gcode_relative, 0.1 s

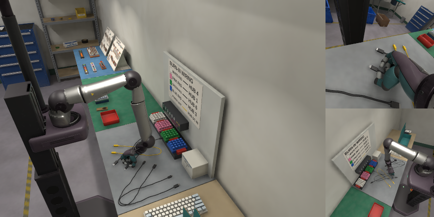R 322 -74 795, -20 -14 -97, -58 81 0, 6, tips 18 32 106, 18 63 107, 6 43 74, -10 40 66, -21 39 60. Base. Camera 150 -1076 1838, 31 78 -54, 92 -38 -2

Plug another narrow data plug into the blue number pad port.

G91 G1 X0.0 Y0.0 Z0.0 A0.0 B0.0 C0.0 S4.9
M100 (thumb) 0.9 4.9 -0.2
M100 (index) 0.9 -4.9 0.9
